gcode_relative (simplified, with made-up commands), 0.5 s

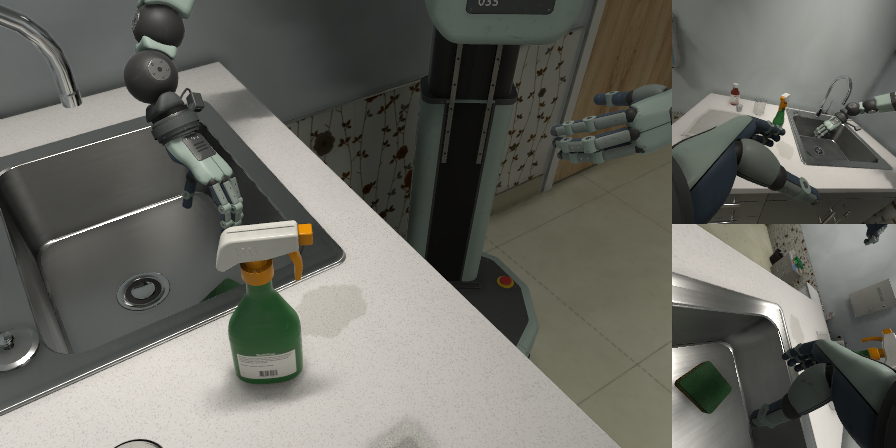R 477 -460 222, 20 -11 -97, 50 87 0, 76, tips 12 -5 104, 18 84 105, 3 84 105, -10 84 102. L 553 -5 436, -62 -65 -44, -74 67 4, 80, tips 13 7 104, 18 -86 105, 4 -86 105, -10 -87 102. Camera 1139 -255 788, -75 -3 -66, -4 100 0

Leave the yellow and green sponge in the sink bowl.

M2
